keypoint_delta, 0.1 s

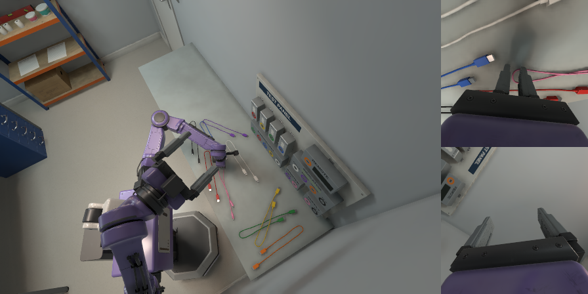R -103 449 211, 62 16 77, -50 -68 55, 94. L -127 1209 488, 1 100 0, -2 0 -100, 21. Base. Camera 1235, -10 89 45, 99 12 0

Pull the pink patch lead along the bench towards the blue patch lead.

R500500500 L500500500500500486500500514 B500500500
